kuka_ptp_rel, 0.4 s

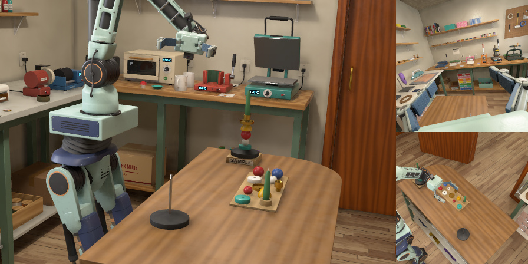R joints -2 5 15 129 -86 90 -52, 425 -176 491, 24 -97 -7, -96 -25 10, 138. Torso joints 436. Base. Camera 1039 -1645 624, -34 91 -24, 93 36 4

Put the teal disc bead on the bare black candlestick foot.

PTP_REL {A1 0.01, A2 0.18, A3 -0.01, A4 -0.14, A5 -0.04, A6 0.01, A7 -0.02}
SET_base({forward 9.0, left 1.1, turn_left 1.81})
